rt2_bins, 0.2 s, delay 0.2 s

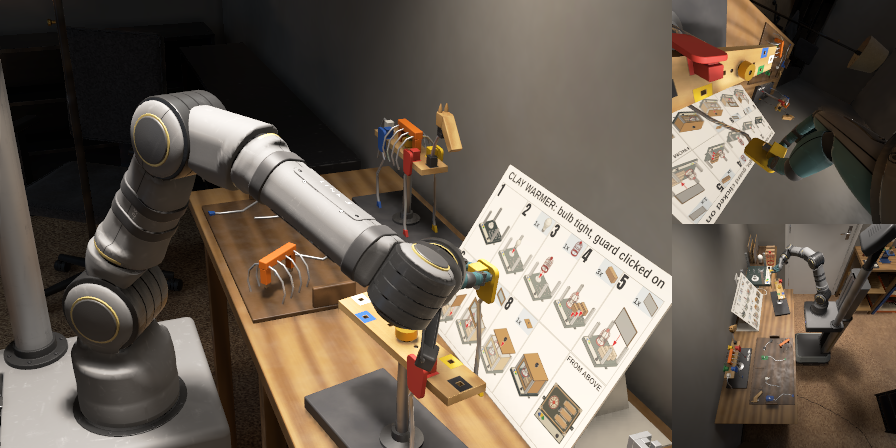R 456 -199 309, 91 17 -38, -19 98 0, 5, tips 13 27 104, 13 51 105, 6 38 53. Base. Camera 43 -902 761, 29 85 -44, 95 -32 0

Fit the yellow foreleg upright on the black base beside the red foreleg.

0 120 127 110 128 128 128 255 128 128 128 128 128 128 128 128 128 128 128 128
